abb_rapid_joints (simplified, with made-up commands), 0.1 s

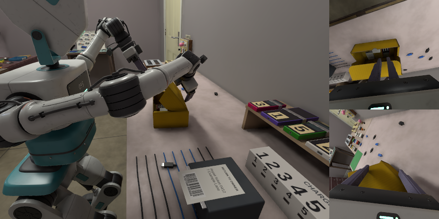R joints 106 11 -97 64 -43 54 19, 557 135 114, 4 75 -66, 42 -62 -67, 112. L joints 147 41 -106 123 108 -80 76, 408 139 168, 50 -2 -87, 3 100 0, 20. Torso joints 247. Camera 405 -637 405, 8 89 -46, 100 -10 -1
T_ROB_R: MoveAbsJ [105.6,11.3,-97.3,64.0,-43.1,54.5,18.9], v10, fine, tool0;
T_ROB_R: g_MoveTo 111.8;
T_ROB_L: MoveAbsJ [146.7,41.2,-105.9,123.4,108.2,-80.2,76.5], v10, fine, tool0;
T_ROB_L: g_MoveTo 20.1;
Set_torso [247.2];

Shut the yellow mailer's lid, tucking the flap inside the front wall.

T_ROB_R: MoveAbsJ [106.0,10.7,-97.4,64.6,-44.6,55.4,15.6], v80, fine, tool0;
T_ROB_L: MoveAbsJ [146.1,41.5,-107.8,125.1,106.9,-78.0,76.6], v100, fine, tool0;
